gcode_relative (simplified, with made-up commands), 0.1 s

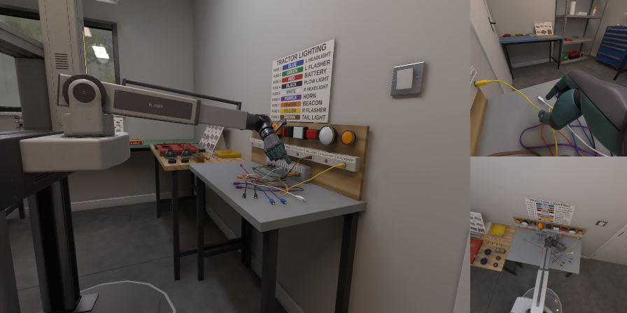R 749 -13 905, 49 -37 -79, -52 -85 8, 10, tips 15 27 122, 15 69 123, 6 36 86, -9 32 78, -18 32 70. Base. Camera 334 -853 1074, 23 96 -17, 97 -23 2

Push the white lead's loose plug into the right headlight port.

G91 G1 X-2.3 Y-14.9 Z-14.5 A-0.3 B0.2 C-3.2 S10.4
M100 (little) -0.1 -0.4 1.3
